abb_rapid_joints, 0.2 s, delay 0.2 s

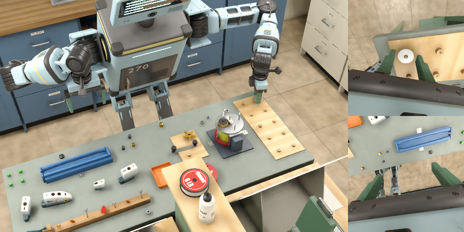R joints 145 66 -83 117 -63 114 -123, 374 -333 288, 0 -1 -100, -1 -100 1, 110. L joints 125 90 -108 127 -96 82 -72, 351 423 22, 0 0 -100, 94 -34 0, 46. Torso joints 413. Base. Camera 1603 -481 1424, -65 26 -71, 39 92 -2
T_ROB_R: MoveAbsJ [145.2,66.5,-83.3,116.6,-63.3,114.4,-123.1], vmax, fine, tool0;
T_ROB_R: g_MoveTo 110.0;
T_ROB_L: MoveAbsJ [124.6,89.9,-108.4,127.2,-96.2,82.2,-72.2], vmax, fine, tool0;
T_ROB_L: g_MoveTo 46.4;
Set_torso [413.0];
Set_base [0.0,0.0,0.0];

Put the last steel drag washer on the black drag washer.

T_ROB_L: MoveAbsJ [124.5,89.9,-108.3,127.2,-96.2,82.2,-72.6], vmax, fine, tool0;
T_ROB_L: g_MoveTo 24.5;
Set_base [-0.2,0.0,0.0];
